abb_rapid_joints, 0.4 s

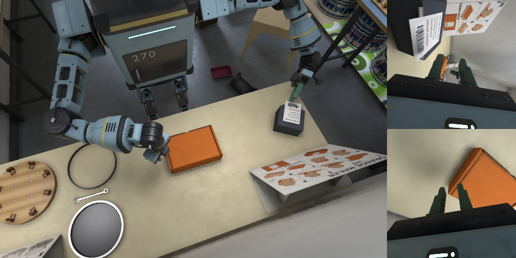R joints 84 27 -81 96 77 -94 24, 452 -103 991, 0 0 -100, -70 72 0, 26. L joints 50 89 -87 74 -159 -64 142, 376 548 981, 68 -70 -22, 21 -11 97, 34. Torso joints 514. Base. Camera 761 -58 1873, -39 12 -91, 31 95 -1
T_ROB_R: MoveAbsJ [83.8,27.0,-80.6,96.4,77.4,-94.0,23.9], vmax, fine, tool0;
T_ROB_R: g_MoveTo 26.2;
T_ROB_L: MoveAbsJ [50.2,89.3,-87.1,74.3,-158.8,-64.4,142.1], vmax, fine, tool0;
T_ROB_L: g_MoveTo 34.0;
Set_torso [514.4];
Set_base [0.0,0.0,0.0];

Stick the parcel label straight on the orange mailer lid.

T_ROB_R: MoveAbsJ [83.7,27.0,-80.7,96.3,77.4,-94.0,23.8], vmax, fine, tool0;
T_ROB_L: MoveAbsJ [55.4,79.2,-94.8,43.9,-160.7,-89.0,146.5], vmax, fine, tool0;
Set_base [-0.1,0.0,0.0];
